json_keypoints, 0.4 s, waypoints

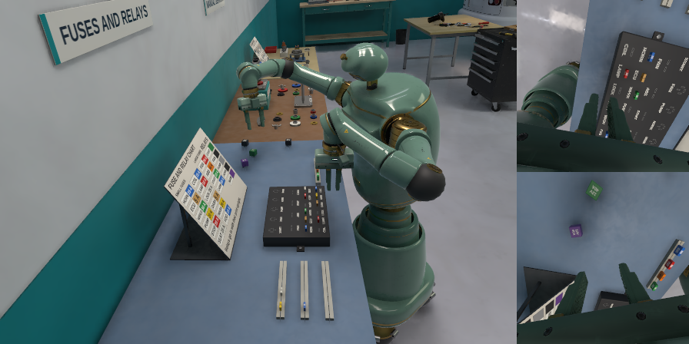R 533 -185 196, -4 18 -98, -98 -21 1, 48. L 373 300 152, 1 0 -100, 96 -26 1, 15. Base. Camera 724 1247 765, -11 -87 -48, -98 17 -8
{"right": {"points": [538.6, -205.7, 313.9, 566.5, -177.3, 195.7, 500.1, -191.8, 196.0]}, "left": {"points": [372.5, 300.3, 272.2, 390.2, 295.2, 152.3, 356.2, 304.5, 152.1]}, "base": [0.0, 0.0, 0.000]}

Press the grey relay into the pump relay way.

{"right": {"points": [567.5, -239.9, 291.4, 606.6, -220.9, 174.5, 540.5, -205.0, 174.8]}, "left": {"points": [372.5, 300.3, 272.0, 390.2, 295.3, 152.1, 356.3, 304.6, 151.9]}}
